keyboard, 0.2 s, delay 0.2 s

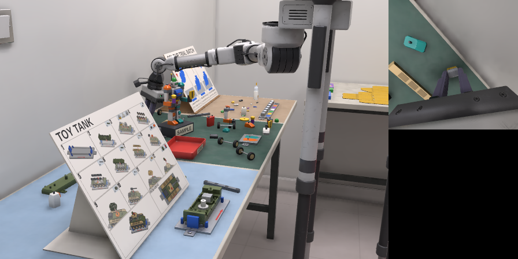R -198 493 1891, -25 97 1, -66 -17 73, 23. Base. Camera 520, 0 28 96, 100 -1 0

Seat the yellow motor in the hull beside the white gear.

> d10 r42 s6 x10
